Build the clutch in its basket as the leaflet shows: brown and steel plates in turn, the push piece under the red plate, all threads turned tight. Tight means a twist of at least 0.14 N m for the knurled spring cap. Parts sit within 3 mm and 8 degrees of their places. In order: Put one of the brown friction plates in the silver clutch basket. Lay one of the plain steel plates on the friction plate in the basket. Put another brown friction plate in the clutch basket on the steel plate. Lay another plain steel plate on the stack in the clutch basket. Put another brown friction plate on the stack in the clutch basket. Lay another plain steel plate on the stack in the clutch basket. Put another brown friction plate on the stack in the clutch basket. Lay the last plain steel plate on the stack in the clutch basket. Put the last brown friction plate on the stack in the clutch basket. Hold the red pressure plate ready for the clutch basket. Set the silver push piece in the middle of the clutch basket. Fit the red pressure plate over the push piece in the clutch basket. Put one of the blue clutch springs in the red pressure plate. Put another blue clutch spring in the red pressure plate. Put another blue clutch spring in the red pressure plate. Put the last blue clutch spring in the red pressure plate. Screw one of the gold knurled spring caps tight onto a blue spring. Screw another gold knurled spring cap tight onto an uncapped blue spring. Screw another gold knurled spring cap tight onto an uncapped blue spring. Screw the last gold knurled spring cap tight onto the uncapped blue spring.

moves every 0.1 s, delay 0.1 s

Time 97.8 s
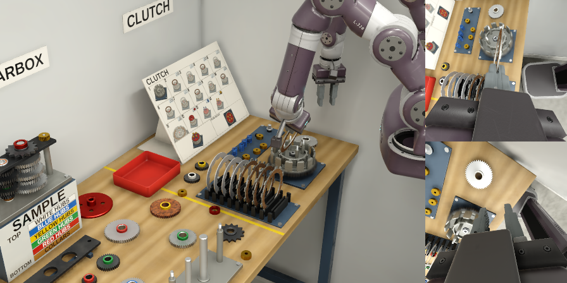C529 R593710686501600500599499513030e610587669 L553690608513571569581533450003e564583561

L512505518507498518500
L511507517507498518500
L510509516507498518500
L510510515507498518500e499523526
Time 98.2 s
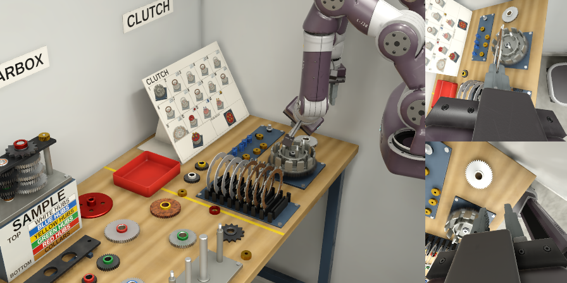C529 R593710686501600500599499513030e610587669 L558692616494565576570556457003e568585567

L510511515507499518500e497528531
Re499500500 L510513515507499518500e500534533
L509514515507498518500
L509515515507498519500
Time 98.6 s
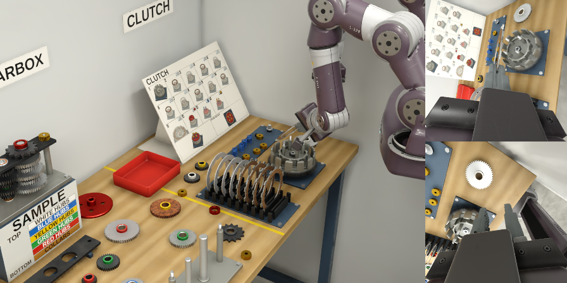C529 R593710686501600500599499513030e610587669 L562697623478554581554576465003e567596579

L509516515507498519500
L509518515507498518500
L508520516507498518500
L508522516507499518500
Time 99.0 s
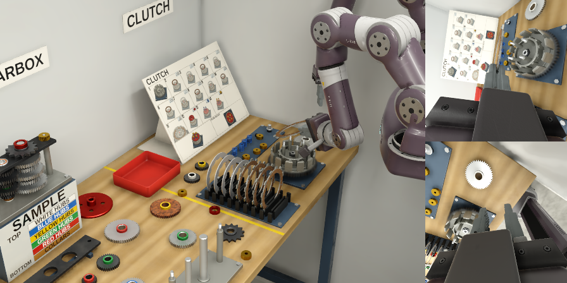C529 R593710686501600500599499513030e610587669 L565704630464538585534590474003e573614594

L507525516507499518500
L506526514506498516500
L506525511505498513500
L504520507504499509500
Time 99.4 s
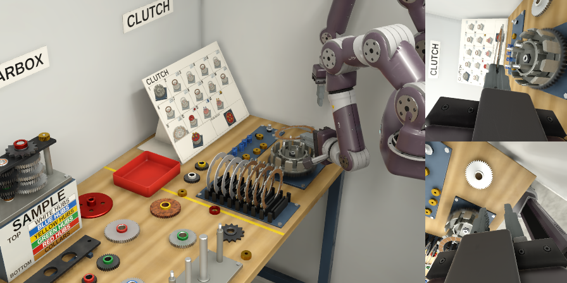C529 R593710686501600500599499513030e610587669 L567714638455520587511598483003e583636605

L503512503502500505500
hold
hold
hold
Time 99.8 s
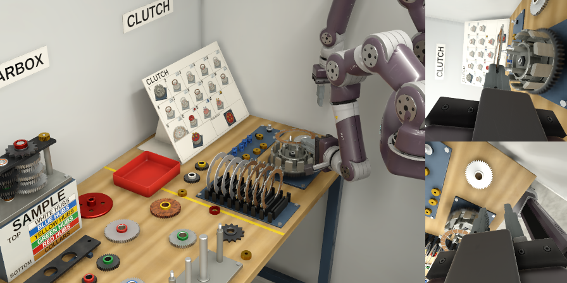C529 R593710686501600500599499513030e609587669 L568718639454515588505599486003e587645607

hold
hold
L500499498
L499500498
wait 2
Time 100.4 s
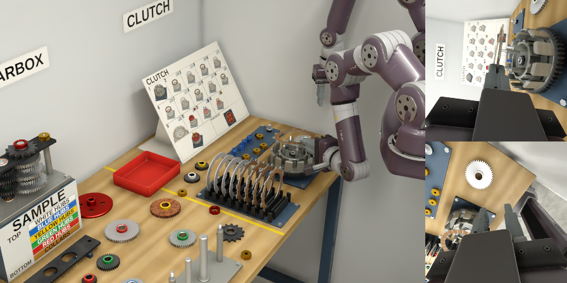C529 R593710686501600500599499513030e609587669 L568719639454515587505599486003e586645606

hold
L501507500
L500516500500499500500
L500521500
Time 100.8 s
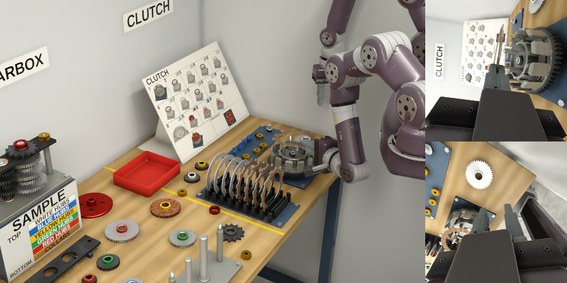C529 R593710686501600500599499513030e610587669 L568721640454515587505599486003e586646606

L500520500
L501515500
L501508499500500499510
hold
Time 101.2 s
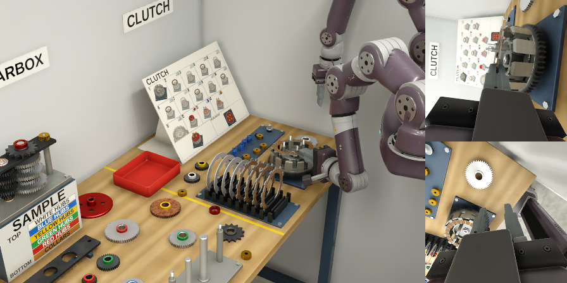C529 R593710686501600500599499513030e609587669 L568728640453515587506599486004e587654606

hold
hold
L501500498
L503499494
L506499489
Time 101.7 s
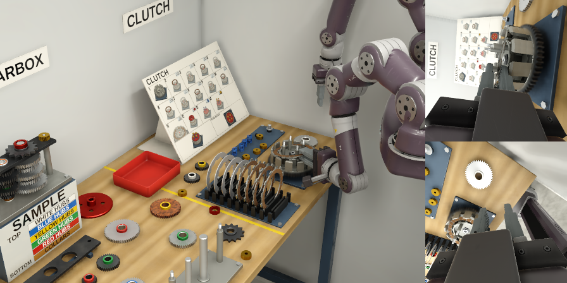C529 R593710686501600500599499513030e609587669 L568729640453516587506599486013e587654606

L507498486
L507498487
L505498491
hold
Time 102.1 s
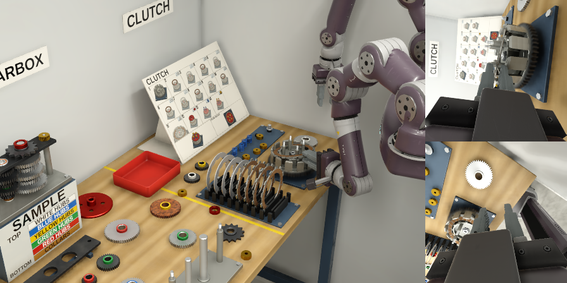C529 R593710686501600500599499513030e609587669 L570729635453516587506599485013e588655605

hold
hold
L500490499
Re499500500 L499483501e502482498
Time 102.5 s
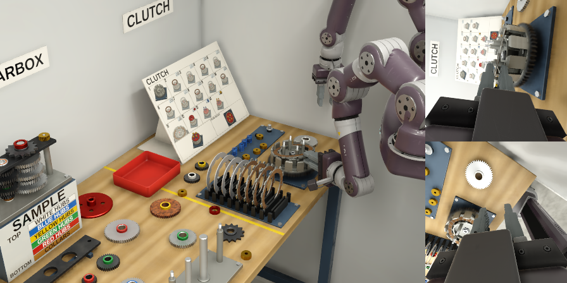C529 R593710686501600500599499513030e609587669 L570728635453516587506599485013e588655605

L496486507e502484498
L494496512e501492499
L495507510
L498513504
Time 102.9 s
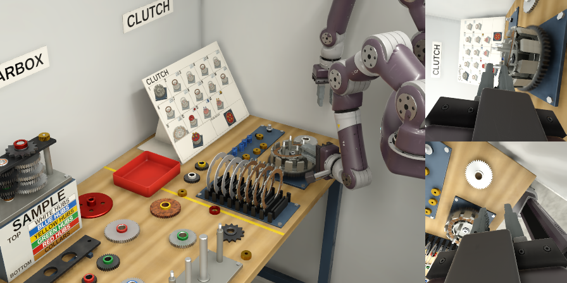C529 R593710686501600500599499513030e609587669 L568724638453516587506599486013e588650605

L500512500
hold
L502493495
L503483493
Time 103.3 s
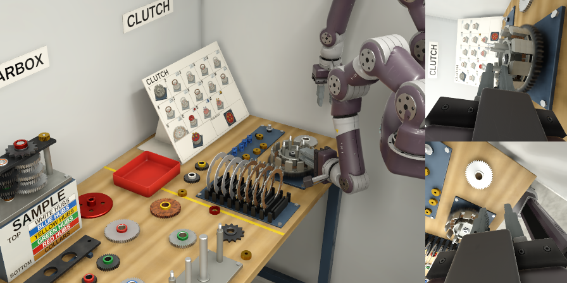C529 R593710686501600500599499513030e609587669 L568728639453516587506599486013e588654604

L503486495
L501493498
hold
hold
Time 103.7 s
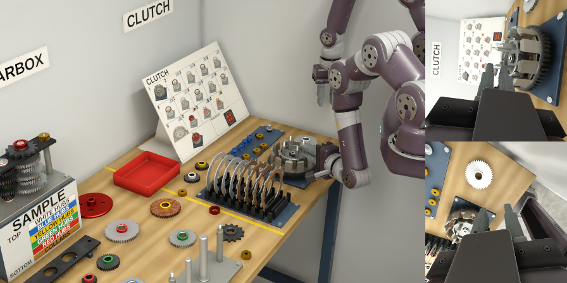C529 R593710686501600500599499513030e609587669 L569724638453516587506599485013e588649604

L499489495498499497503
L495479490496499493500
L488476486494499489500
L481479484492499486500
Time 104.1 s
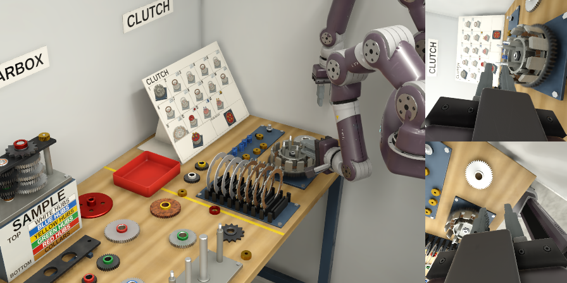C529 R593710686501600500599499513030e609587669 L567719635454523586513597481016e586643604

L477483483491499484500
L477487483491499484500
L477490484491499484500
L478492484491499484500
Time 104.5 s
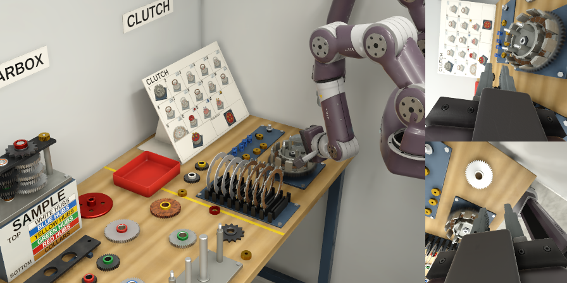C529 R593710686501600500599499513030e609587669 L558712629460543581535589470016e573623594

L479494485490499484500
L480495485490499484500
L480496485490499484500
L480497486491499484500
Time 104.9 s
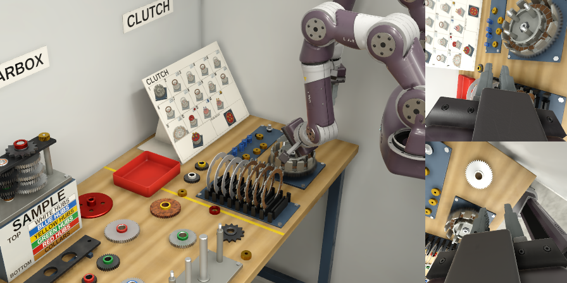C529 R593710686501600500599499513030e609587669 L549710623471561573554574460016e565608583

L480497486491499484500
L480498486490500484500
L480498486490500484500
L479499485490499484500
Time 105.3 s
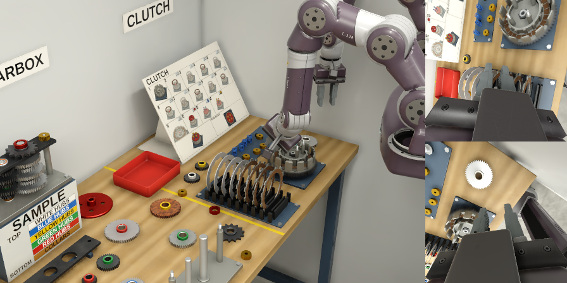C529 R593710686501600500599499513030e609587669 L540709617486576564569553452016e561599574

L479499485490499484500
L478500484490499484500
L476501484491499484500
L475502483490499484500
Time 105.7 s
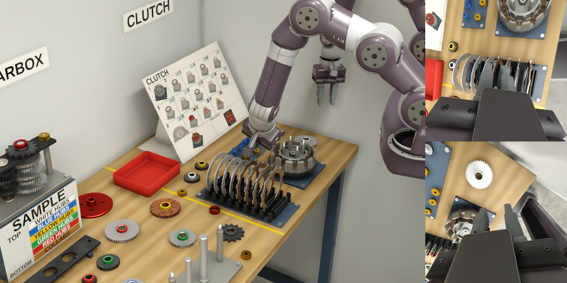C529 R593710686501600500599499513030e609587669 L530709611503585553580530447016e555597570

L472504481490499484500
L471508480490499485500
L475514484493499490500
L483517491496499495500
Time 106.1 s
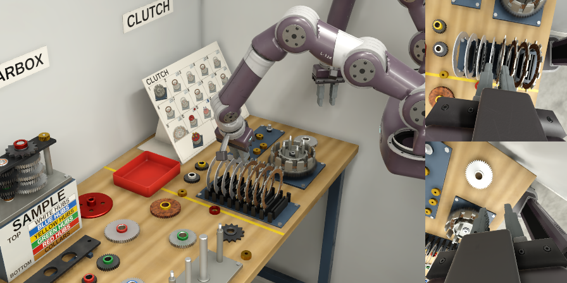C529 R593710686501600500599499513030e610587669 L518712604522588542584505446016e548605567

L492511496
hold
hold
hold
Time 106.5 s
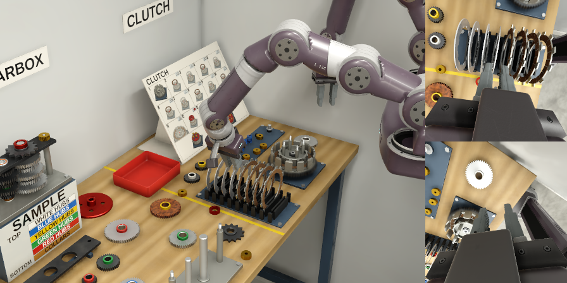C529 R593710686501600500599499513030e610587669 L514716602524588540585501447016e544613566

L501500500
hold
L501505502
L503514507499501500500
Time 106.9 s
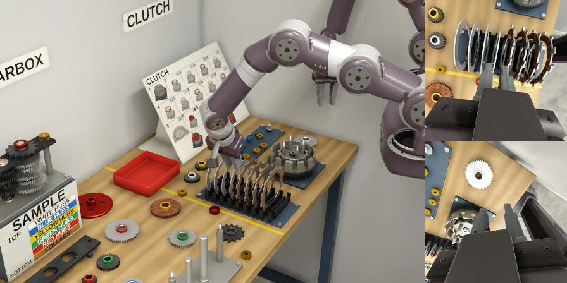C529 R593710686501600500599499513030e610587669 L514716603524588540585502447016e544613566

L505519510
L505517508
L503510504
L502504501
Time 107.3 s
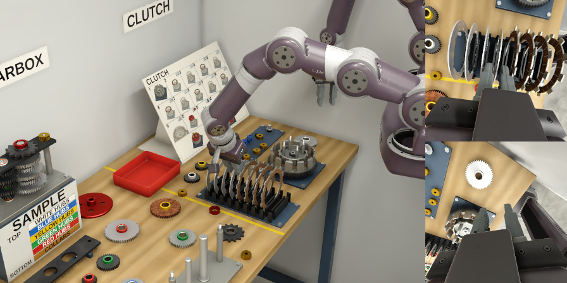C529 R593710686501600500599499513030e610587669 L516723606524589539584501446016e543618569

hold
hold
L501499499500500500484
hold
hold
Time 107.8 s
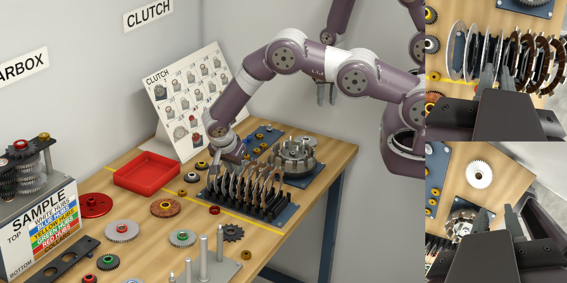C529 R593710686501600500599499513030e610587669 L516724606524589539584501446007e543619569

hold
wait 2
L501488500
L502476502
L505464505
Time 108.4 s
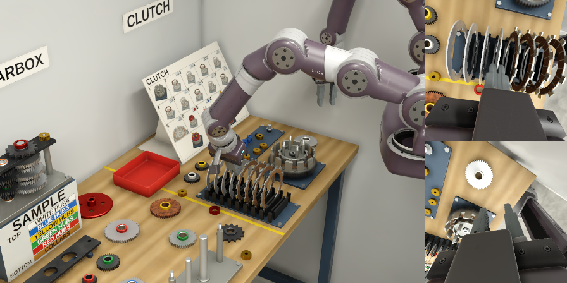C529 R593710686501600500599499513030e610587669 L516722607524589539584501446002e544618569

L508458509
L514456515502500502500
L520457520504501505500
L524466520507501509500
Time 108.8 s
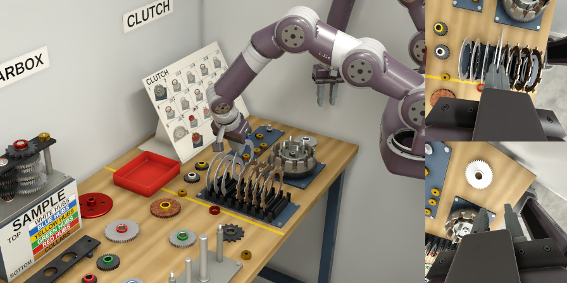C529 R593710686501600500599499513030e610587669 L519707610522589540584503447002e549604570

L525476519509501513500
L525485517511502516500
L525490515511502517500
L524495512511501517500
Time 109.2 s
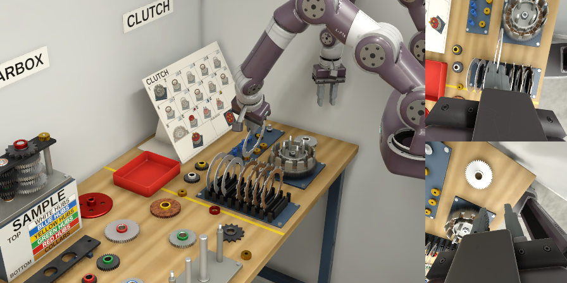C529 R593710686501600500599499513030e609587669 L528696619507586550581524447002e560590572

L524499511510501516500
L523502511510501516500
L522504511511501517500e508507512
L520506509511501518500e503513516
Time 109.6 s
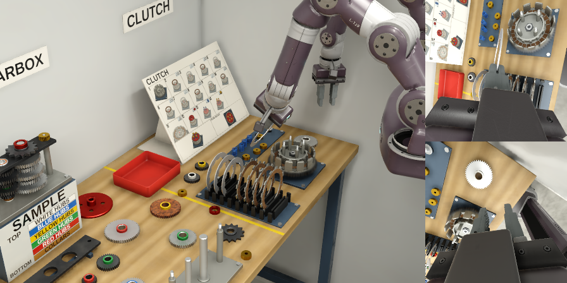C529 R593710686501600500599499513030e609587669 L539696624489578562572549451002e568587574

L519508509510501518500
L520510509510501518500
L521511509510501517500
L521513508510501517500
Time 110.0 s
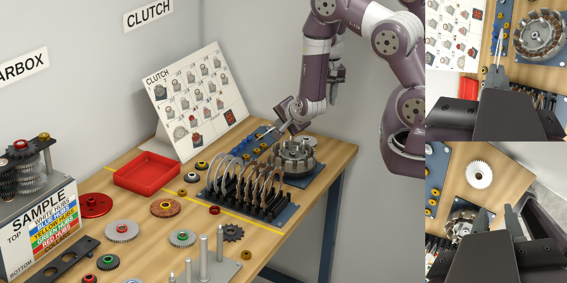C529 R593710686501600500599499513030e609587669 L547699629472563573555572458002e569594582

L521514509511502517500
L521515510511502517500
L521516510511501517500
L523519511511501517500
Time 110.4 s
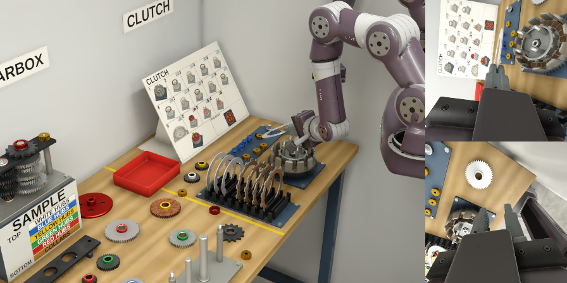C529 R593710686501600500599499513030e609587669 L556705634461544581535589469002e572613594

L524522512510501516500
L522525511509501514500
L519528509507501511500
L512527505504501506500
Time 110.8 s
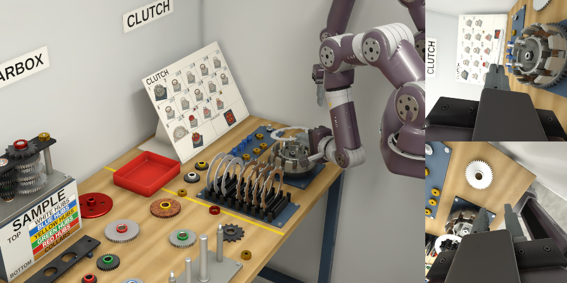C529 R593710686501600500599499513030e609587669 L565715639454522586512598482002e583637605

L505523501
L501513499
hold
hold
